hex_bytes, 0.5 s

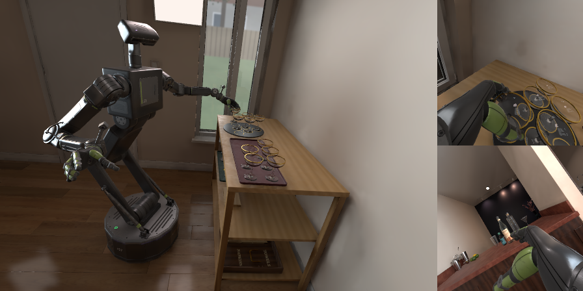R -330 354 530, 81 12 -58, -49 -40 -77, 96, tips 15 -12 123, 21 106 124, 4 106 125, -13 107 122, -28 104 102. L 177 431 1681, 49 63 -59, -77 0 -64, 79, tips 14 1 125, 21 -95 126, 3 -92 126, -12 -90 122, -27 -90 109. Base. Camera 1386, 4 42 91, 100 -9 0

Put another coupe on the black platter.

80080080080080080000080080080080080080080080080080080080080080080081A81E816800800800531800800800800800800800800800800800800800800800800800800
